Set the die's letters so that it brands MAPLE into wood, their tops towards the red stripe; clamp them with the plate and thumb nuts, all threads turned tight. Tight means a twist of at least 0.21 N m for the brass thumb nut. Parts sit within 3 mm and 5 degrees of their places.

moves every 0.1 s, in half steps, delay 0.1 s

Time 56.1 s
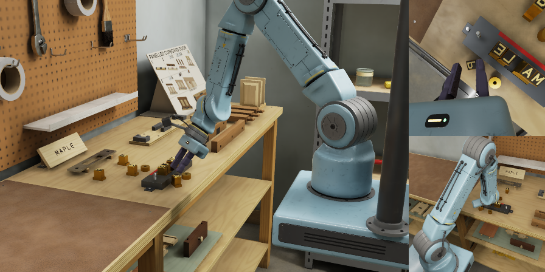C516 R479626599445579472454500589029e534510609

hold
R500502500
R500506500
R500514500
R498520500
R498522500
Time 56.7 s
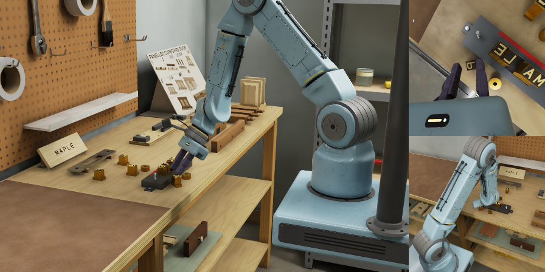C516 R479628599445579472454500589029e532512609

R500522500
R502516498
R502508498500500500483
R502502496
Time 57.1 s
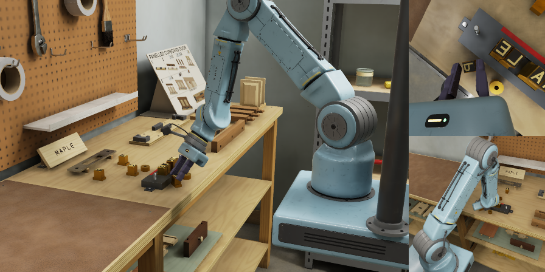C516 R479632599445579472454500589029e529514610

hold
hold
hold
hold
